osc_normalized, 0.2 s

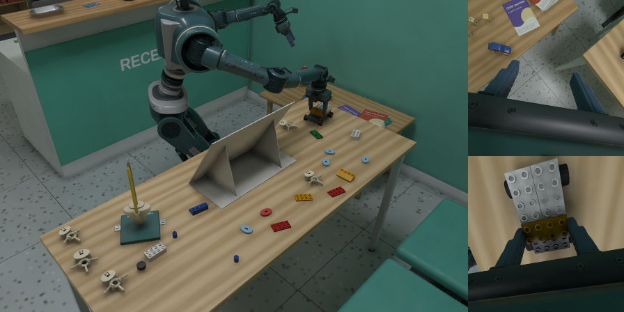R 606 -167 56, 13 10 -99, 61 -79 0, 62. L 618 260 235, 49 -20 -85, -37 -93 1, 78. Base. Camera -155 -1690 1006, 18 78 -59, 97 -23 0

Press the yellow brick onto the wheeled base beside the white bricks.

[0.000, 0.000, 0.000, 0.000, 0.000, 0.000, 0.05, 0.000, 0.000, 0.000, 0.000, 0.000, 0.000, -0.43, 0.000, 0.000, 0.000]
